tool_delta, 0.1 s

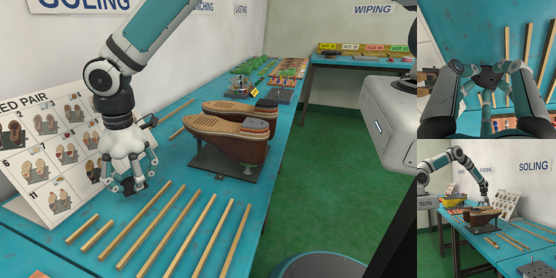R -192 348 437, 0 100 0, 6 0 -100, 47, tips 0 -30 146, 31 -10 146, 19 25 146, -20 26 146, -31 -11 146. Base. Camera 1209, 0 48 88, 100 1 0

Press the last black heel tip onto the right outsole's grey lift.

R537492475500500536485t500501500i495502498m497496498r503497499l505501499 B500500500
